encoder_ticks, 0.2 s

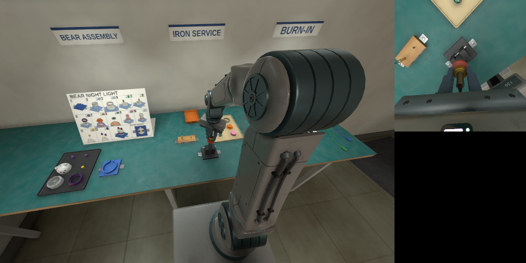R joints 2 6 2 123 0 51 -143, 432 1 141, 0 0 -100, -60 -80 0, 25. Torso joints 429. Camera 3 138 642, 69 -10 -72, -15 -99 0
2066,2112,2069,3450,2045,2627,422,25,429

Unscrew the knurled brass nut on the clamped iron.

2066,2112,2069,3450,2045,2628,422,40,429
